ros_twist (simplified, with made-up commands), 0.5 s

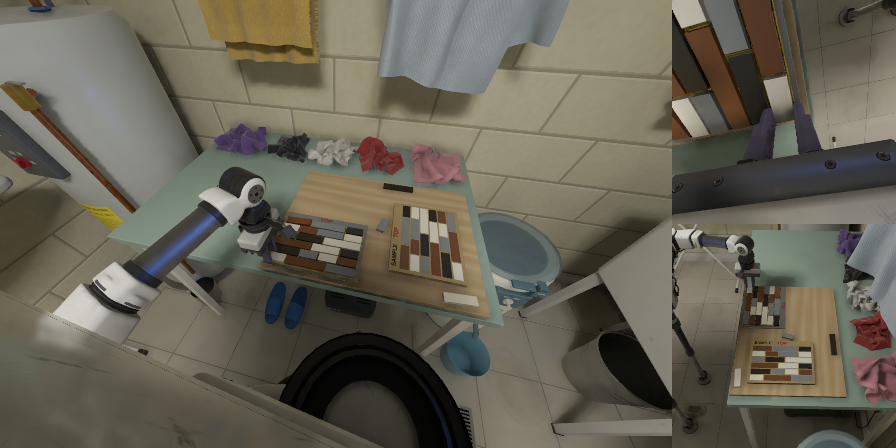R 504 294 821, 0 0 -100, -100 -8 0, 22. Base. Camera 244 24 1321, 62 20 -76, 31 -95 0

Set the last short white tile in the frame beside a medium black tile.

twist: {linear: {x: 0.000, y: -0.001, z: 0.030}, angular: {x: 0.00, y: 0.00, z: 0.00}}
gripper: {position: 0.032}
cmd_vel: {linear: {x: 0.000, y: 0.000}, angular: {z: 0.000}}
